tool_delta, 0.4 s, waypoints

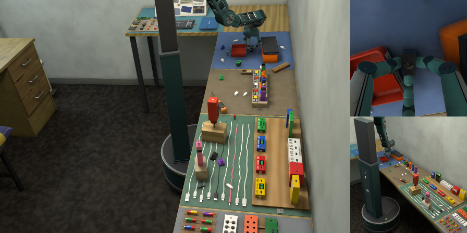R 373 1120 2113, 0 100 0, 53 0 -85, 22, tips 0 -20 152, 18 10 152, -15 8 151. Base. Camera 1148, -6 61 79, 99 10 0

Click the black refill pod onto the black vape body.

R493507470498506491485t500509496i488492493m510495495 B500500500
